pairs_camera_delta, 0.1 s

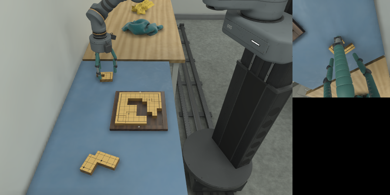R -216 -135 1125, -2 74 67, -99 10 -14, 90. Base. Camera 694, 1 -74 -67

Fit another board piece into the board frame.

position x=+0 y=+1 z=+1 | base forward=+0 left=+0 turn_left=+0.0
